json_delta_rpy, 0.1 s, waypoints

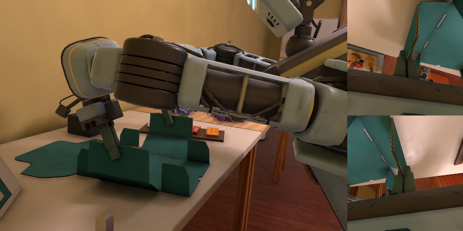R 519 -168 889, -42 -1 -91, 0 -100 1, 2. L 522 218 889, -42 2 -91, 0 -100 -2, 2. Base. Camera 197 850 1135, 28 -94 -21, -95 -30 6

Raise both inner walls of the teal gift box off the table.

{"right": {"position": {"x": -0.3, "y": 17.9, "z": 15.6}, "rotation": {"roll": 1.4, "pitch": 0.1, "yaw": 0.2}, "grip": 0.00}, "left": {"position": {"x": -0.2, "y": -17.7, "z": 15.0}, "rotation": {"roll": -1.4, "pitch": 0.1, "yaw": 0.0}, "grip": 0.00}, "base": {"forward": -0.1, "left": 0.0, "turn_left": 0.0}}
